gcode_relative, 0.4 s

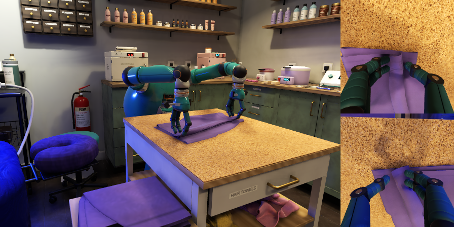R 641 -420 818, 2 0 -100, -98 22 -2, 31, tips 0 -24 145, 12 23 147, -12 23 147. L 631 29 818, -4 1 -100, 98 -20 -4, 32, tips 0 25 146, 12 -24 147, -12 -24 147. Base. Camera 1267 -1100 1102, -70 68 -22, 70 72 1

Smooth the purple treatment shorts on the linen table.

T1 G91 G1 X4.7 Y-1.1 Z0.9 A-0.8 B-3.9 C0.0 S43.1
T1 M100 (thumb) 0.0 -4.2 0.1
T1 M100 (index) 0.0 4.5 0.1
T1 M100 (middle) 0.0 4.5 0.1
T2 G91 G1 X5.6 Y-1.1 Z0.6 A-1.0 B-4.9 C0.1 S42.1
T2 M100 (thumb) 0.0 4.0 0.1
T2 M100 (index) 0.0 -4.8 0.1
T2 M100 (middle) 0.0 -3.8 0.1
